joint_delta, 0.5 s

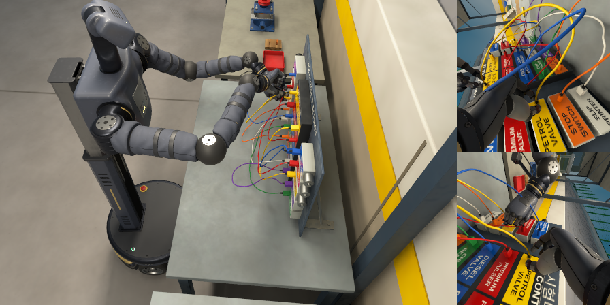R joints 94 18 -90 88 53 -39 -20, 665 77 345, 82 -1 -57, 1 100 0, 10, tips 15 29 125, 15 65 126, 6 43 74, -10 40 66, -21 39 59. L joints 36 28 -18 87 -110 57 76, 689 190 209, 85 -7 -51, 9 100 1, 1, tips 16 -36 124, 17 -57 126, 6 -45 63, -10 -43 56, -22 -42 51. Torso joints 737. Base. Camera 434 -960 1260, 0 62 -78, 100 -1 0

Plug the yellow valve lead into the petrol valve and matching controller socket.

R499499499494504504495499t500500500i500500500m500500500l500499500 L507495504464543486427499t503469485i506532483m500500501r500500501l500500500 B500500500
